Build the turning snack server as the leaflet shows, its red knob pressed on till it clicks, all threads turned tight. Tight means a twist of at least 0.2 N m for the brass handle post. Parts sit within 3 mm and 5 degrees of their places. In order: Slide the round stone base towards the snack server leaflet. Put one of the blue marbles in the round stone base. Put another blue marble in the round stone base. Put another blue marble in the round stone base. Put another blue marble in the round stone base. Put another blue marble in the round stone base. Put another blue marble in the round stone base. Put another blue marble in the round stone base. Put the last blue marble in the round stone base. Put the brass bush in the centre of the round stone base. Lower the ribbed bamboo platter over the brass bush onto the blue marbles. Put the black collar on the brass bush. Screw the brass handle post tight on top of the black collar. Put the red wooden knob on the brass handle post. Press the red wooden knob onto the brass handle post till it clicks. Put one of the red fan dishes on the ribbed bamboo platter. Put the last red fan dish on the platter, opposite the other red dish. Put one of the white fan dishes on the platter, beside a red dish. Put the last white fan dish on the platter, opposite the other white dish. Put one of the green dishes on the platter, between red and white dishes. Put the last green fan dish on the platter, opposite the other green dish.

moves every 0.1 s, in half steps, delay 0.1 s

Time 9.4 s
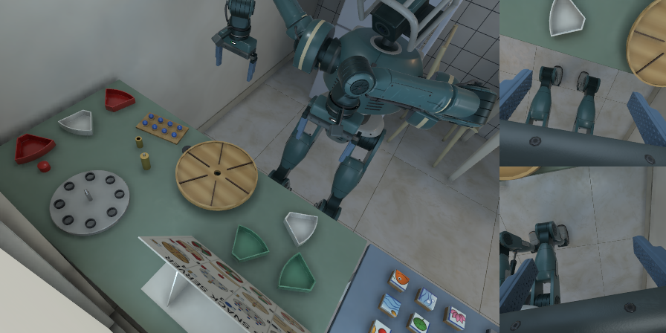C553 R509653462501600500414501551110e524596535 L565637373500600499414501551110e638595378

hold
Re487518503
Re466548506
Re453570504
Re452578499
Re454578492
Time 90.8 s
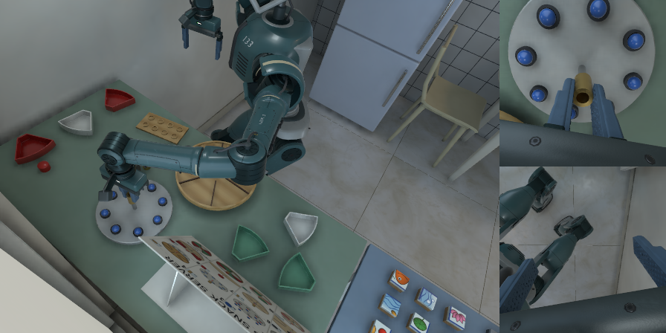C553 R480657489500600500407500536110e475587563 L443695359500600500409500542020e517631352

L500512500
L500508500
hold
hold
hold
L500516500
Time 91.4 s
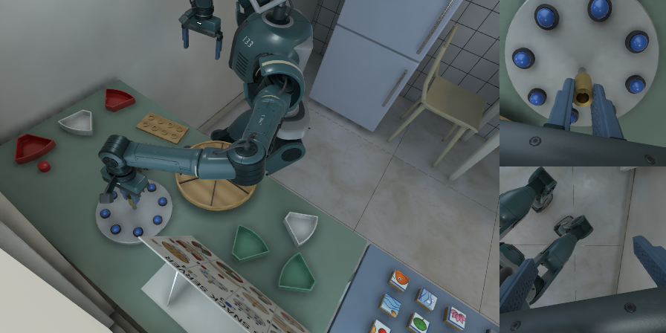C553 R480657489500600499407500536110e475587563 L443697359500600500409500542020e517631352

L500534500
L500540500
L500534500500500500516
L500520500
hold
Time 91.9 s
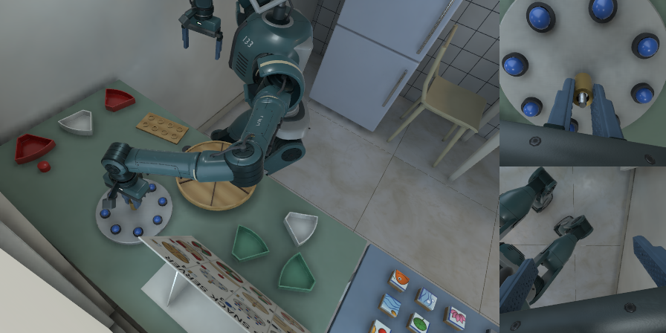C553 R480657489500600499407500536110e475587563 L443705359500600500409500542032e516633352

hold
L500496500
L500478500
L500454500
L500424500
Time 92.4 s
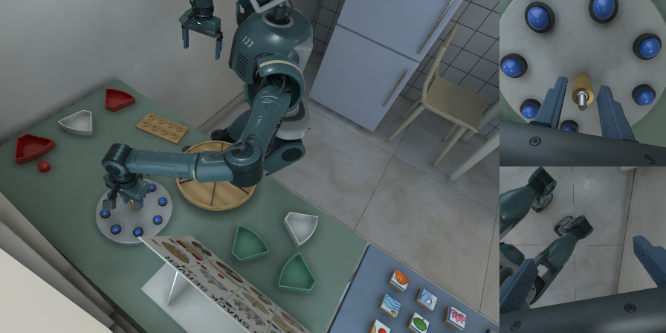C553 R480657489500600499407500536110e475587563 L443700359500600500409500542036e517633352

L500402500
L500394500
L500400500e501468504
L498424501e494474505
L500450500e495482504
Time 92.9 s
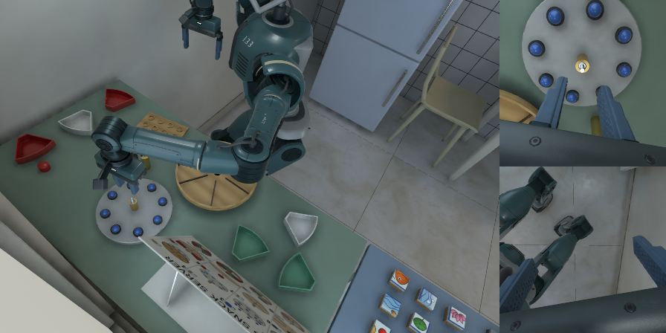C553 R480657489500600499407500536110e475587563 L443677359500600500409500542036e518626353

L500476500e498496501
L500492500e503498500
hold
hold
hold
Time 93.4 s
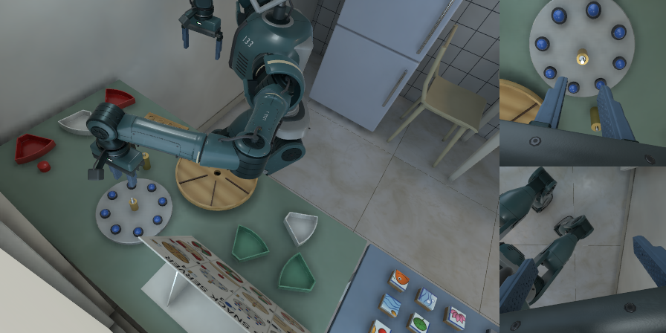C553 R480657489500600500407500536110e475587563 L443673360500600500409500542036e518626353

B501500505
B502499513
B503498522
B504498531
B505498541
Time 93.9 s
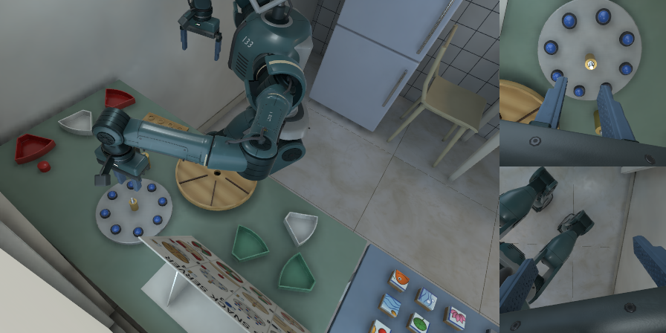C553 R479657486500600499405500531110e470587559 L450673354500600500407500536036e524626352

B506498549
B507497556
B509496563
B510496569
B510496574
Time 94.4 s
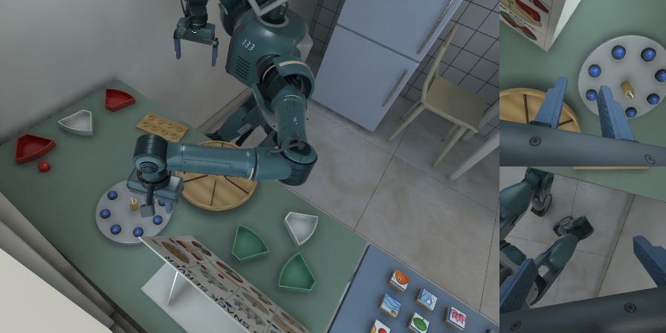C553 R476657472500600500400500510110e451587542 L475673338500600500401500516036e549626351

B510496578
B511496581
B511495583
B511495584
B511495583
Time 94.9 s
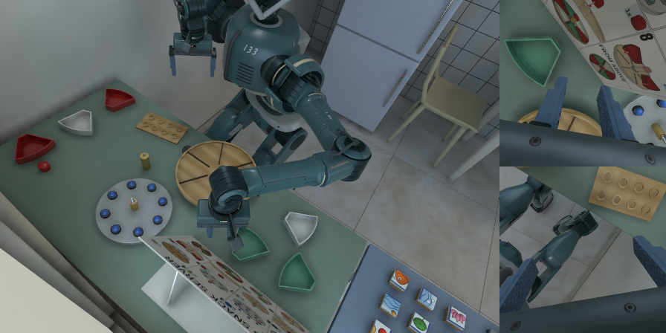C553 R477657452500600500403500477110e432587513 L520673324500600500402500483036e582626360

B511496582
B511496580
B510496576
B510496572
B509496567
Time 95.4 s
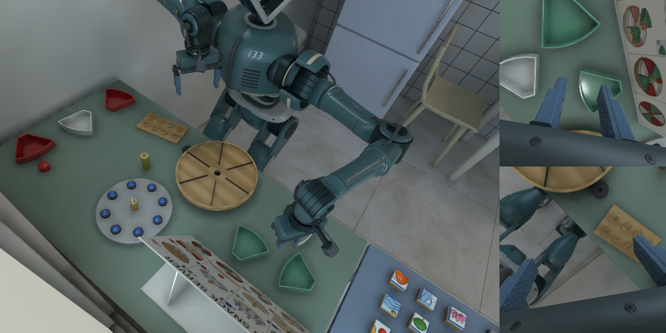C553 R483657436500600500412500453110e423587480 L557673324500600500409500458036e610626376

B508497561
B507497554
B506497545
B505498537
B504499528
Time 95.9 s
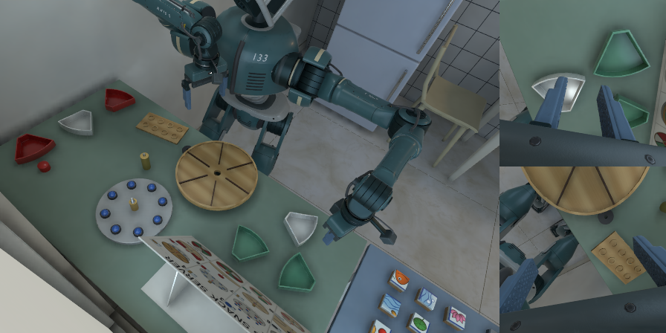C553 R490657426501600500423500436110e422587458 L584673331500600500419500441036e626626391

B503499519
B501499510
hold
hold
hold
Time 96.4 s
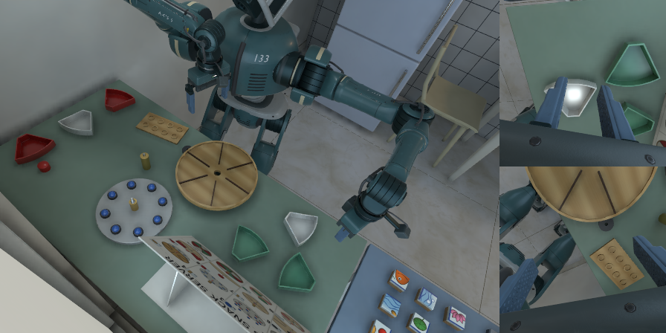C553 R491657425501600500425500434110e423587454 L588673332500600500421500439036e628626395

R499502498500498500460 L497502503500502500488
R495510497500484500460 L480504517500510500500
R489520491500466500460 L459510535500522500500
R481530484500446500460 L433516558500538500500
R477540480498428501460e478544477 L415520576500548500500
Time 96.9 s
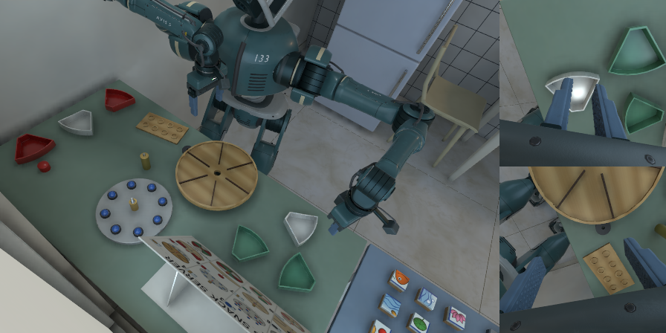C553 R488662422501600500447501415077e420592451 L578675341500600500410500456024e629626395

R475546477498418501460e476548478 L404522588500554500500
R473548478498416501460e476550478 L401524591500556500500
R472548477498416501460e476552481 L400524589501556502500
R473548475498416501500e478550484 L400524589503556500500
R473546475498416501500e480550489 L400524589503556500500
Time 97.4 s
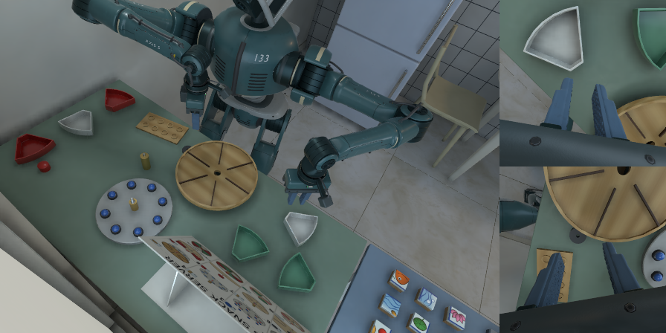C553 R481674416500600500521500402032e414606446 L552681364501600500400501505024e623624390

R473546478498414501500e481546493 L401526588501556502500
R472552477498414501500e483546493 L407534583501552502500
R473554475498416501500e482548494 L421544571501546502500
R476552478500418500500e488542495 L449548544501530502500
R480548483500426500500 L477546520
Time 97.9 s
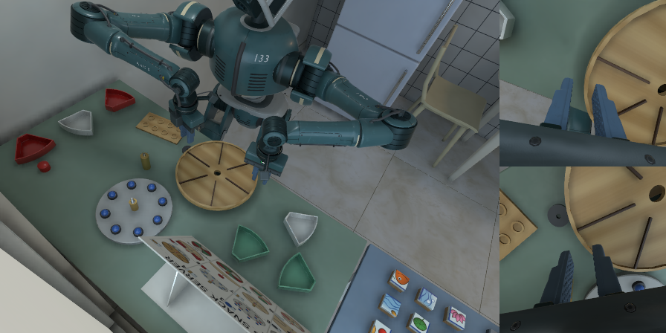C553 R474688410500600501583500444024e409618444 L533692381500600500409500542024e607622379

R488544489498452501500 L494530505
R493538495498478501500
R497522497
R499508498
hold
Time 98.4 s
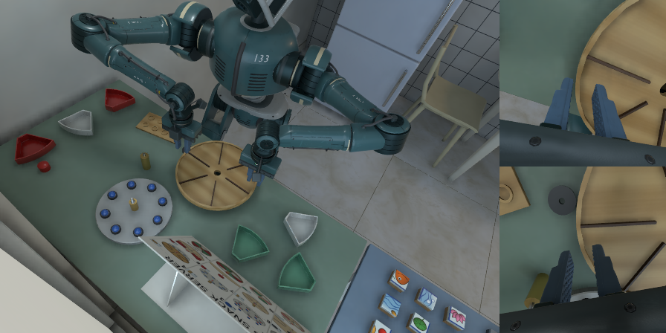C553 R473694409499600500591501458024e408623443 L532694382500600500409500542024e605624378

hold
R498520501 L502520496
R498540501 L503542492e496512495
R500548500 L503550492
R500540500499500498476 L500540494500500500476
R500522500 L499524498
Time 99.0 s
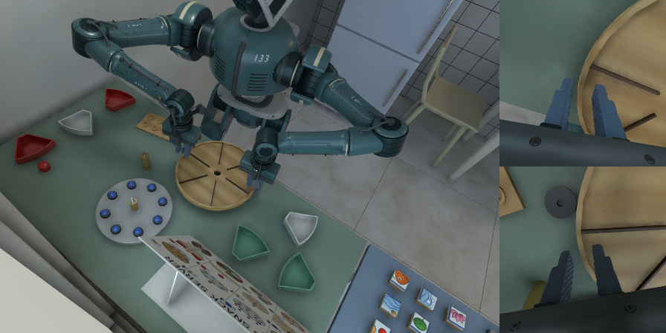C553 R473703409500600500591500458024e408628442 L533703380500600501409500542021e604627377

R500508500
hold
hold
hold
hold
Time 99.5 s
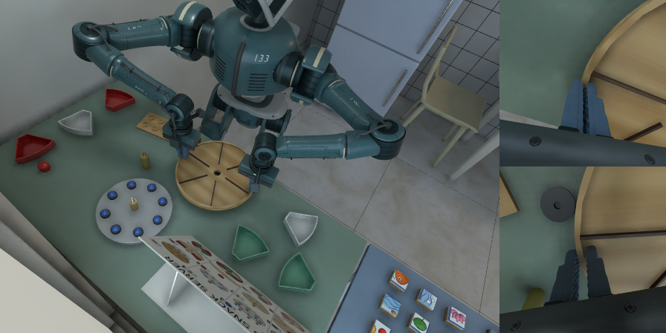C553 R472704409500600500591500458003e408628442 L533704380500600500409500542003e604627377

hold
R500494500 L500496500
R497474497 L496476498
R488450492500500500500 L489452494
R457436471500498500500 L460436479498498501500
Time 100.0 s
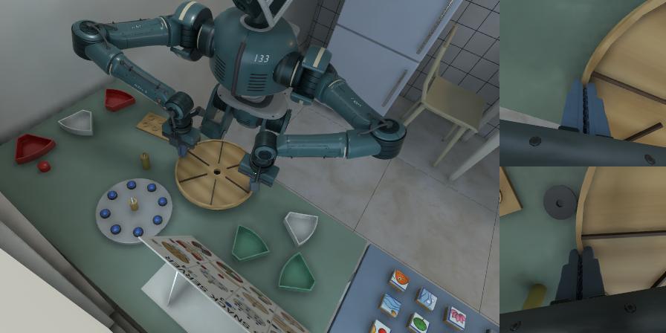C553 R471699408500600500591500458003e407626443 L532699379500600500409500542003e604625377

R421438449500494500500e474472543 L429436464500494500500
R396456434500494500500 L404454450499492498500
R386472429500494500500 L393472444500492500500e395484477
R383484426500494500500 L389484442498494501500e392492482
R382488425498494501500 L389488442498492501500e390500489
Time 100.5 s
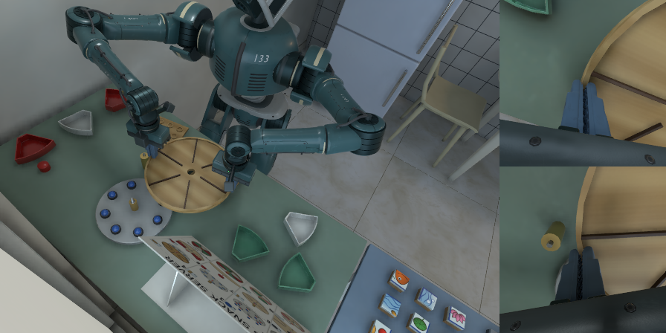C553 R443688390501600500594500465003e402624452 L505688365501600501406500535003e581620372

R381490423498494501500 L389490442498492501500e388506496
R382490425500494503500 L389492442498492501500
R386496426500494503500 L393498444498492501500
R397504436498494501500 L403506449498494501500
R427518455 L432520464498496501500
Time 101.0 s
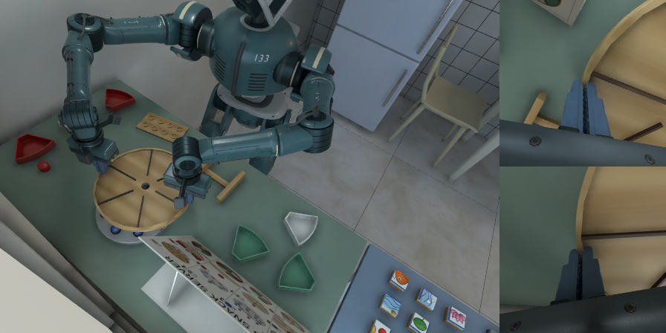C553 R414688372501600500596499472003e404628447 L477688352501600501404500528003e550624374

R459526474498498501500 L463528479
R485520489500500503500 L488522489
hold
hold
hold
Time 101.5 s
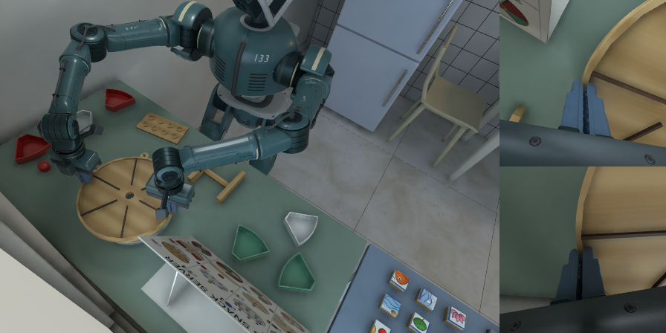C553 R411691370500600500596500472003e406631445 L474691350500600501404500528003e544628376

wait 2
R498502501 L503504500
R498508501 L502508499
R498510501 L502510499
R498510501 L502510499
R498510501 L503510500
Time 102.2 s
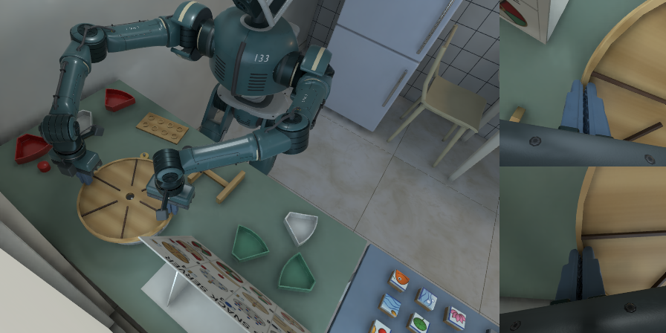C553 R411693370500600500596500472003e406631444 L474693350500600501404500528003e544629376

R500512500 L503512500
R500512500e503496497 L502512499
R498510501e502498499 L502510499
R498504501
hold
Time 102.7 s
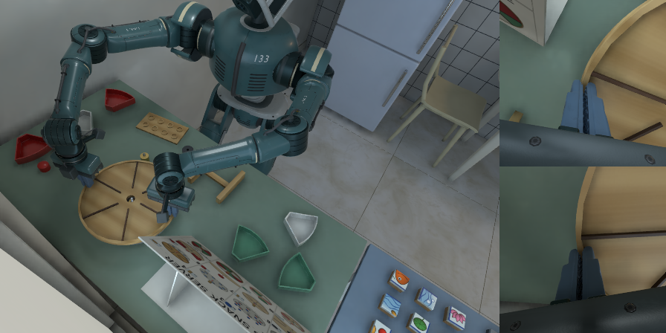C553 R411696370500600500596500472003e406632444 L474696350500600501404500528003e544631376

hold
L503500500
R503502500 L506502500
R507504502 L508504501
R510504502 L511504501
R507504502 L511504501
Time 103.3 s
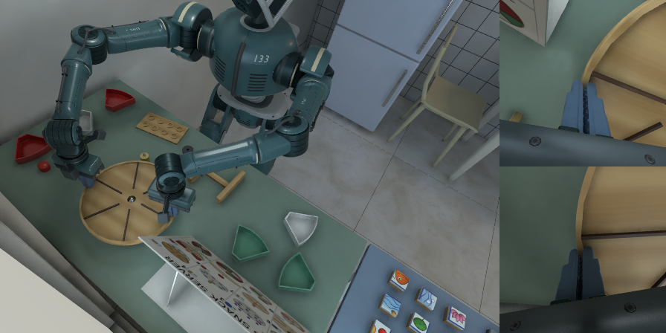C553 R412697370500600500596500472003e406632444 L476697350500600501404500528003e546631375

R503502500
R500500500
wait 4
R498500501 L500500500
R498504501 L500504500
R498506501 L500506500
R498510501 L500510500
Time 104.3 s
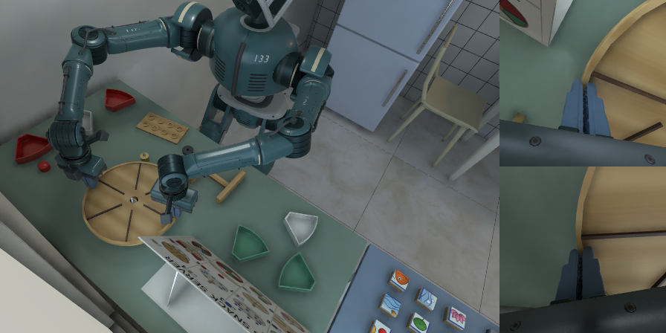C553 R413697370500600500596500472003e406633444 L476698350500600500404500528003e546631375

R500500500 L500498500
hold
hold
hold
hold
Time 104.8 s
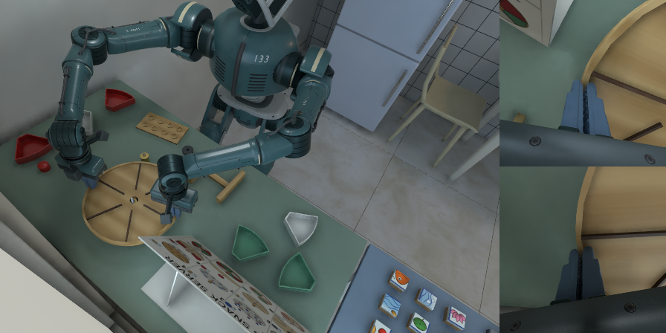C553 R413697370500600500596500472003e406633444 L476697350500600500404500528003e546631375

hold
R498498501
R498494501 L501496502
R496494501 L498494501
R493494498 L496494498
R492496499 L493496498
R494498500
R497500500 L500500500
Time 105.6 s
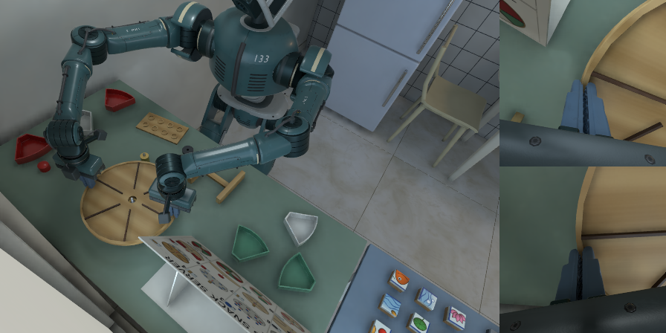C553 R412697370500600500596500472003e406633444 L475697350500600501404500528003e545631375

R500504500 L503504500
R500506500 L502506499
R498506501 L502506499
R498506501 L502506499
R498506501 L501506502
